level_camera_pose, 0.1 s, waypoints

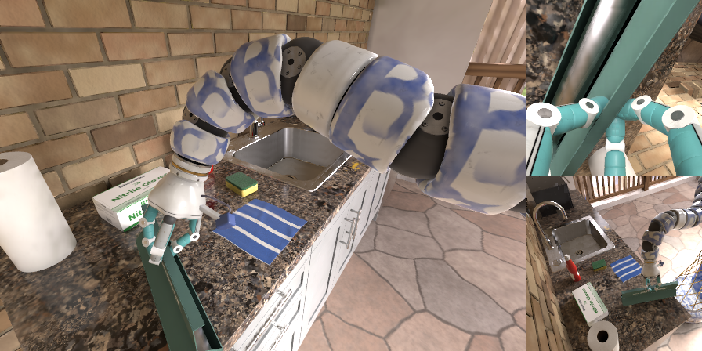R -178 322 294, -39 88 -27, -73 -47 -49, 4, tips 0 -12 144, 7 5 143, -7 5 143. Camera 1345, 0 50 87, 100 1 0
R456580323461588473427453451004t500500500i500500500m500500500

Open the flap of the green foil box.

R461581327450580466434440455006t500501500i501499501m499499501
